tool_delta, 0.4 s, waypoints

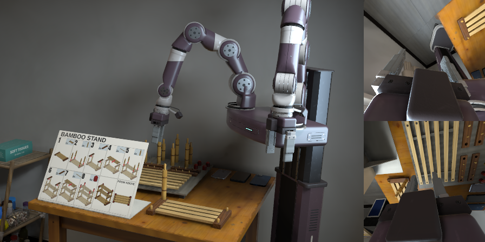R -89 466 1919, -13 99 -2, 30 6 95, 40. L 326 363 1380, 0 100 -1, -34 1 94, 94. Base. Camera 695, 1 19 98, 100 -5 0

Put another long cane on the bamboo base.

R551612503494496551500 L500500500 B500500500
